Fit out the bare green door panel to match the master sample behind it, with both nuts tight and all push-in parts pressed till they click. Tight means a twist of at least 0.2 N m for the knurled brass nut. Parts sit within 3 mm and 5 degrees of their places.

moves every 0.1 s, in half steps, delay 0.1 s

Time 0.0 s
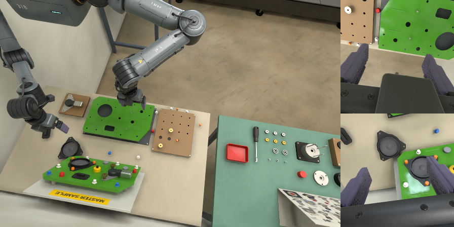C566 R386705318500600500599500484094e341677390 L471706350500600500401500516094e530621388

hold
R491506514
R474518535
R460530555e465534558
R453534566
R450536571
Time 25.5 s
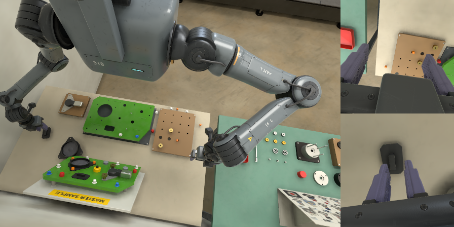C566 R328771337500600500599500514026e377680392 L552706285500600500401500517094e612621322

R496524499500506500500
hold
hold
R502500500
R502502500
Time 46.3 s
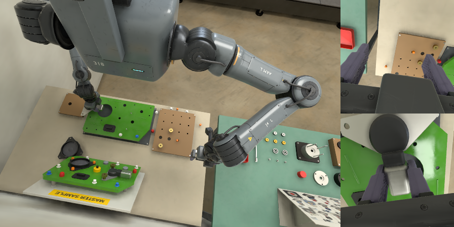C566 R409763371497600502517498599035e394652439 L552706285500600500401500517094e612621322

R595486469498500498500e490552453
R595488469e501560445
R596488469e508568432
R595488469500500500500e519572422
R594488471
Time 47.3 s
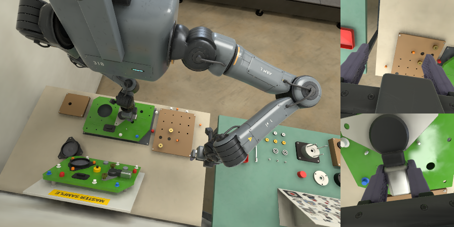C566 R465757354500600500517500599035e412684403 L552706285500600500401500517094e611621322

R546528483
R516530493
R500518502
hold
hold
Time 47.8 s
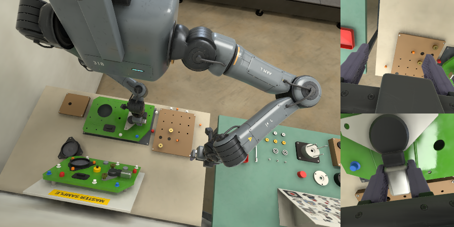C566 R474764351500600500517500599035e418683403 L552706285500600500401500517094e611621322

hold
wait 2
R498500500
R496500499
hold
hold
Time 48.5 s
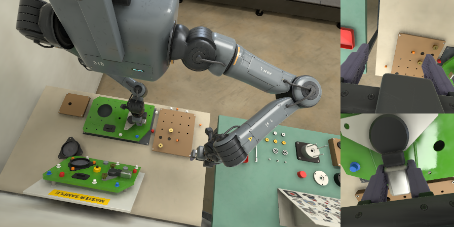C566 R473764351500600500517500599035e418683403 L552706285500600500401500517094e612621322

hold
R502508500500496502500
R504516501500494502500
R502516500
R500512502
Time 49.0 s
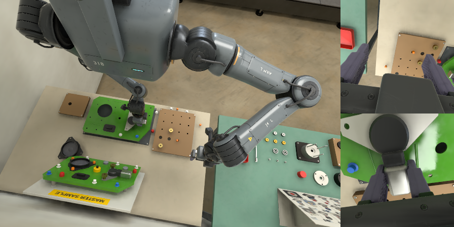C566 R473767351499600500514500599035e418683403 L552706285500600500401500517094e611621322

R500510500
R500510500
R500512500
R498512500
R498512500
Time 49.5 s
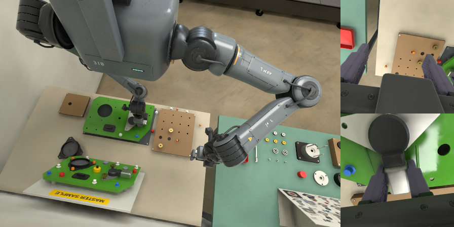C566 R474769351497600499515501599035e420683403 L552706285500600500401500517094e611621322

R498514500
R498512500
R498512500
hold
hold
R496502499
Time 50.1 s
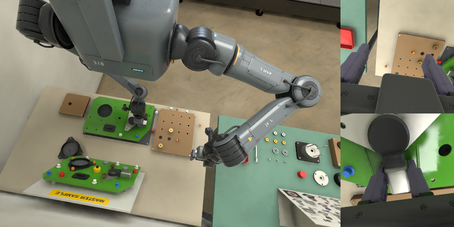C566 R474770351498600499515501599036e420683403 L552706285500600500401500517094e611621322

R496492499
R496482499
R498476500
R502474500
R500476500
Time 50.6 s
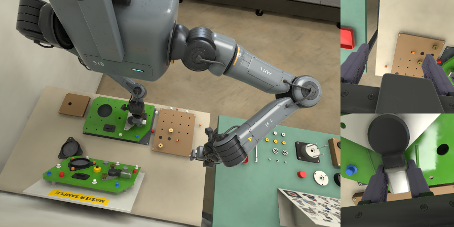C566 R473767351499600500514500599035e418683404 L552706285500600500401500517094e611621322

R498486500
R500496500
hold
R500498500
R498500500e504498509
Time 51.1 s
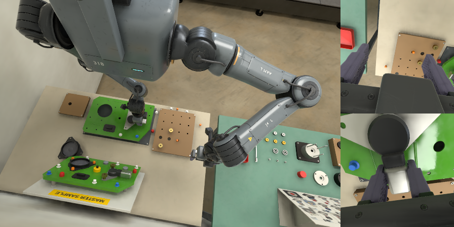C566 R474764351499600500514500599035e417684402 L552706285500600500401500517094e611621322

R498508500500500500500e505496513
R498516502e503494513
R498516502e500496508
R500512500500502500500e501498506
R500510500
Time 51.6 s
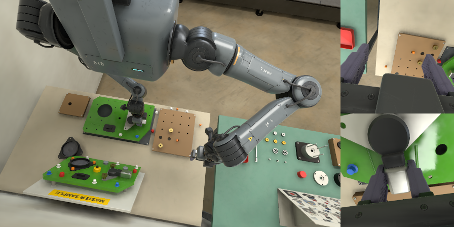C566 R473767351500600500514500599035e418682405 L552706285500600500401500517094e611621322

R498508500
R500508500
R500510500
R500512498
R500514498
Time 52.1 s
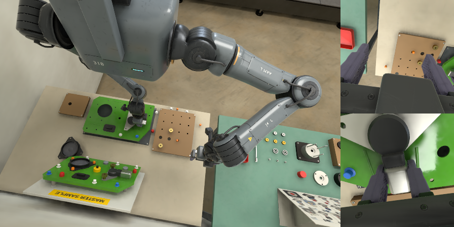C566 R473770351498600501515500599036e420683404 L552706285500600500401500517094e611621322

R500514498
R498514502
hold
hold
R498504502
R498494502
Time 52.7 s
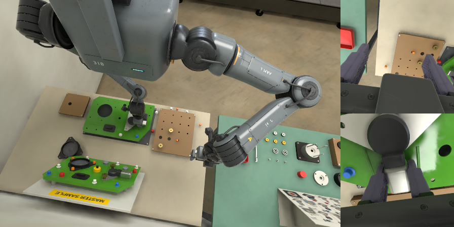C566 R473770351499600500515500599036e420683404 L552706285500600500401500517094e611621322

R498484502
R498474502
R500472498
R500476498
R500486500
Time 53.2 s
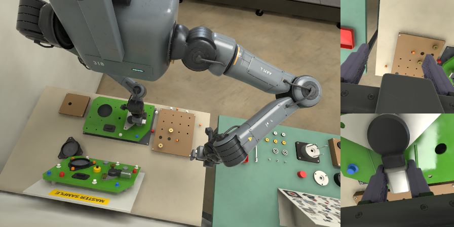C566 R473765351500600500515500599036e417683404 L552706285500600500401500517094e612621322

hold
hold
R500510500
R498518500
R500518500
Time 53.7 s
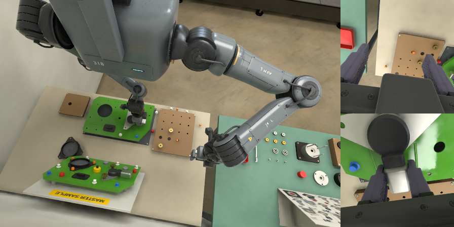C566 R473765351500600500515500599036e417683404 L552706285500600500401500517094e612621322

R500512500
R500508500
R500508502
R500508500
R500510500
